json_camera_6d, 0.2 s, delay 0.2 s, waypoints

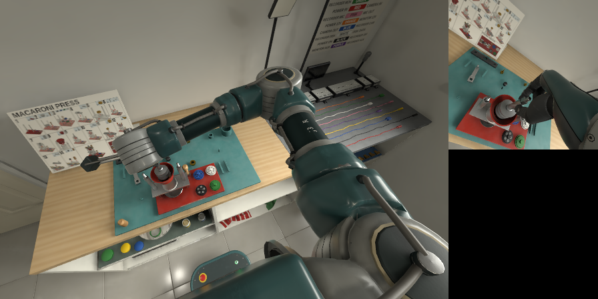R -217 33 550, -2 56 83, -32 -79 52, 2, tips 15 35 124, 16 58 126, 7 45 63, -10 43 56, -22 42 51. Base. Camera 762, 0 -56 -83
{"arm": {"position": [-0.217, 0.033, 0.550], "rotation": [-0.948, 0.251, -0.197, -0.318, -0.790, 0.525], "gripper": 0.002, "thumb": [0.015, 0.035, 0.124], "index": [0.016, 0.058, 0.126], "middle": [0.007, 0.045, 0.063], "ring": [-0.010, 0.043, 0.056], "little": [-0.022, 0.042, 0.051]}, "base": [0.000, 0.000, 0.000]}

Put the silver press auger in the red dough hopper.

{"arm": {"position": [-0.216, 0.039, 0.557], "rotation": [-0.948, 0.251, -0.198, -0.318, -0.790, 0.524], "gripper": 0.000, "thumb": [0.017, 0.049, 0.119], "index": [0.018, 0.044, 0.121], "middle": [0.007, 0.045, 0.063], "ring": [-0.010, 0.043, 0.056], "little": [-0.022, 0.042, 0.051]}, "base": [0.000, 0.000, 0.000]}
